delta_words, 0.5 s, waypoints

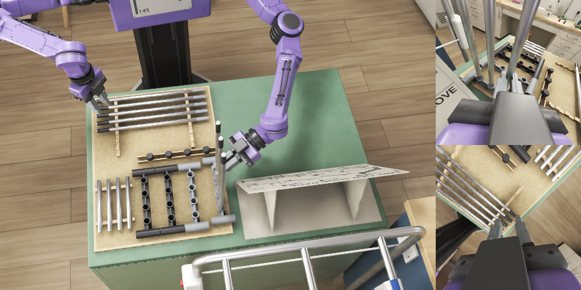R -343 1182 770, 17 98 -10, -50 0 -87, 30. L 11 1246 589, -77 38 -51, -56 0 83, 11. Base. Camera 1357, 1 88 47, 100 -1 0

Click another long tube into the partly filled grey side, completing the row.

R right 0 L right 1 tipright 1 open 13 B500500500
